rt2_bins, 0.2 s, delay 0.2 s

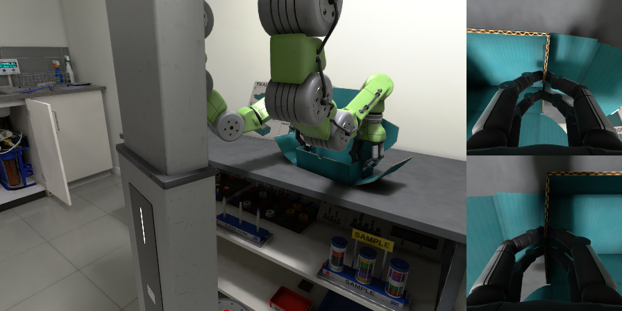R 540 -123 57, 1 0 -100, -2 100 0, 0, tips 19 -4 146, 18 8 146, -18 7 146, -18 -5 145. L 533 100 71, 29 0 -96, -2 100 0, 0, tips 18 5 146, 18 -7 147, -18 -7 146, -18 2 142. Base. Camera -358 -582 421, 57 75 -34, 80 -61 0

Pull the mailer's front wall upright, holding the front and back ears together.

0 128 128 124 128 128 128 255 128 128 128 128 128 128 128 128 128 128 128 128 128 128 129 128 128 128 255 128 129 128 128 127 128 128 127 128 128 130 128 128 128 128
